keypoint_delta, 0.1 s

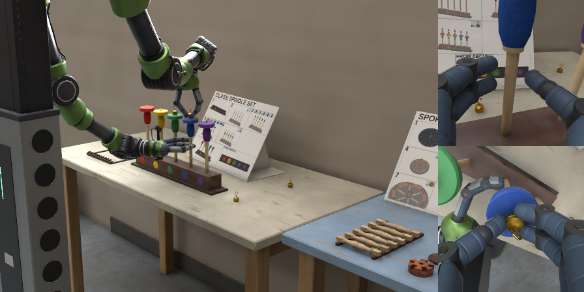R -107 478 2201, 7 100 -1, 97 -7 -23, 7, tips 0 -12 145, 12 12 146, -12 12 146. L -111 595 2197, 92 0 39, 39 1 -92, 26, tips 0 22 145, 12 -21 146, -12 -21 147. Base. Camera 740, 0 26 96, 100 0 0

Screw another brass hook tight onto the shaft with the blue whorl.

R500502500508499498493500501t500506498i500495498m500495498 L500501500497500508504500492t500496500i500505500m500505500 B500500500
